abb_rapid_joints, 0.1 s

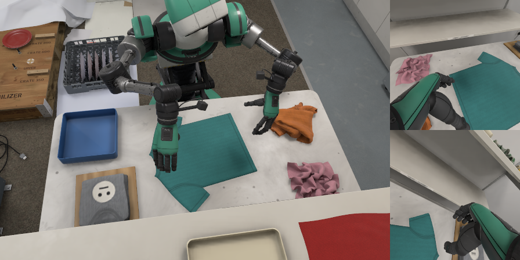R joints 126 30 -69 65 59 -94 46, 736 -208 238, 1 0 -100, 95 -30 1, 59, tips 15 10 124, 21 84 126, 4 84 125, -12 85 122, -27 87 110. L joints 93 41 -38 100 76 -96 60, 604 126 159, -23 -48 -85, -96 -1 27, 96, tips 15 12 123, 21 -106 124, 4 -106 125, -13 -107 122, -28 -104 102. Torso joints 61. Base. Camera 1168 -263 1093, -51 15 -85, 25 97 2
T_ROB_R: MoveAbsJ [126.4,29.6,-69.3,65.1,59.2,-94.2,45.8], vmax, fine, tool0;
T_ROB_R: g_MoveTo 59.3;
T_ROB_R: Set_thumb [15.0,9.6,124.4];
T_ROB_R: Set_index [21.0,83.9,125.6];
T_ROB_R: Set_middle [4.1,84.0,125.4];
T_ROB_R: Set_ring [-12.4,85.0,121.7];
T_ROB_R: Set_little [-27.0,87.0,109.6];
T_ROB_L: MoveAbsJ [92.8,41.2,-37.8,99.9,75.8,-96.2,60.0], vmax, fine, tool0;
T_ROB_L: g_MoveTo 96.0;
T_ROB_L: Set_thumb [15.0,12.0,123.1];
T_ROB_L: Set_index [21.1,-105.7,124.2];
T_ROB_L: Set_middle [4.0,-106.2,125.3];
T_ROB_L: Set_ring [-12.5,-106.9,121.5];
T_ROB_L: Set_little [-28.1,-104.4,102.2];
Set_torso [61.4];
Set_base [0.0,0.0,0.0];

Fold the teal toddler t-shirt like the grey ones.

T_ROB_R: MoveAbsJ [126.4,29.5,-69.3,64.9,59.2,-94.2,45.7], vmax, fine, tool0;
T_ROB_R: g_MoveTo 59.5;
T_ROB_R: Set_thumb [15.2,9.3,124.4];
T_ROB_R: Set_index [21.0,84.1,125.7];
T_ROB_R: Set_middle [4.0,83.3,125.4];
T_ROB_R: Set_ring [-12.5,84.8,121.7];
T_ROB_L: MoveAbsJ [98.5,39.1,-47.1,95.9,71.1,-92.5,57.6], vmax, fine, tool0;
Set_base [-0.1,-0.1,0.0];
